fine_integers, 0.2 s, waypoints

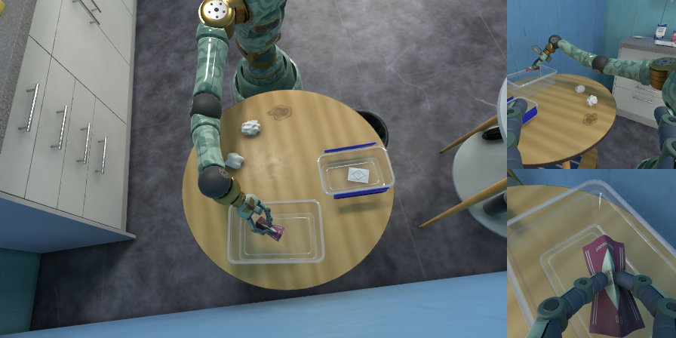R 582 -437 113, 67 22 -71, 31 -95 0, 4, tips 0 6 95, 0 21 97. L 379 133 310, -15 -98 -12, -99 15 -1, 83, tips 0 50 96, 0 -49 97. Camera 738 -477 800, -38 13 -92, 65 75 -16
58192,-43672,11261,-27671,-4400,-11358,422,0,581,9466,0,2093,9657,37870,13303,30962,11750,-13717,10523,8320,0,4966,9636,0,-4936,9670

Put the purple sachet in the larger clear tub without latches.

58191,-43662,11338,-27666,-4405,-11370,0,0,745,9391,0,1666,9587,37856,13320,31020,11741,-13716,10540,8320,0,4966,9636,0,-4936,9670
